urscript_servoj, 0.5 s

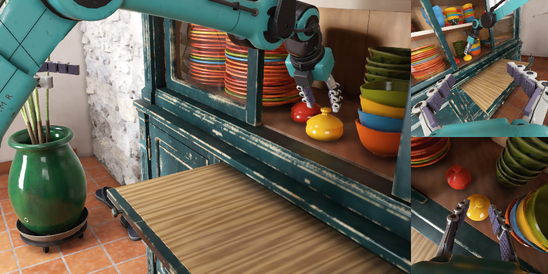R joints -10 43 103 12 49 163, 841 3 205, 62 26 -74, 39 -92 0, 48. L joints 66 -4 146 86 105 88, 336 253 274, 77 -63 -7, -64 -77 -1, 116. Torso joints 87. Camera 130 -671 457, 48 81 -34, 86 -51 0
servoj([-0.1722, 0.7532, 1.7919, 0.2033, 0.8569, 2.8363]) # right
rq_move(150) # right
servoj([1.1465, -0.0723, 2.5399, 1.4996, 1.8355, 1.5398]) # left
rq_move(0) # left
set_torso([0.087])

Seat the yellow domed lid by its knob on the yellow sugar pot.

servoj([-0.1275, 0.4416, 1.9194, 0.2400, 0.8689, 2.7791]) # right
servoj([1.1452, -0.0719, 2.5399, 1.4989, 1.8338, 1.5401]) # left
